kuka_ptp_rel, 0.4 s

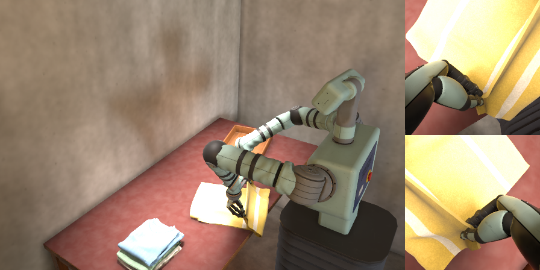R joints 67 44 -84 85 103 -78 55, 437 -157 65, -58 -17 -79, 72 33 -60, 0, tips 13 32 106, 19 41 105, 4 42 106. L joints 98 29 -127 102 -100 36 -90, 351 55 63, -60 -18 -78, -78 -8 62, 0, tips 11 -31 105, 17 -41 105, 5 -40 105. Torso joints 327. Base. Camera -215 1124 1151, 51 -70 -50, -82 -57 -2

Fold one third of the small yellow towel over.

R: PTP_REL {A1 0.48, A2 -8.28, A3 0.07, A4 -14.87, A5 5.35, A6 -3.87, A7 -6.06}
L: PTP_REL {A1 -5.33, A2 0.66, A3 2.47, A4 -9.16, A5 10.75, A6 3.40, A7 -15.72}
